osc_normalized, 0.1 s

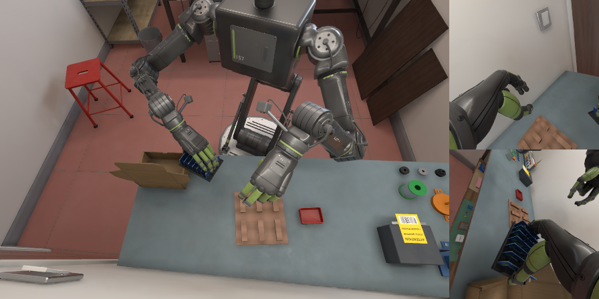R 481 -15 141, 28 11 -95, 1 99 11, 96, tips 15 -21 119, 21 114 120, 4 111 124, -12 112 119, -28 103 103. L 547 206 292, 33 -26 -90, -94 0 -35, 30, tips 15 -24 124, 24 -69 125, 7 -70 125, -10 -40 66, -21 -39 60. Base. Camera 691 263 813, -37 -29 -88, -48 87 -8

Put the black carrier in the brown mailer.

[0.000, 0.003, 0.000, 0.000, 0.000, 0.000, -1.00, 0.000, 0.000, 0.000, 0.000, 0.000, 0.000, 0.000, 0.000, 0.000, 0.000, 0.000, 0.000, 0.000, 0.000, 0.000, 0.000, 0.004, -0.001, 0.000, 0.000, 0.000, 0.36, 0.000, 0.000, 0.000, 0.000, 0.000, 0.000, 0.000, 0.000, 0.000, 0.000, 0.000, 0.000, 0.000, 0.000, 0.000, 0.001, -0.008, 0.001]
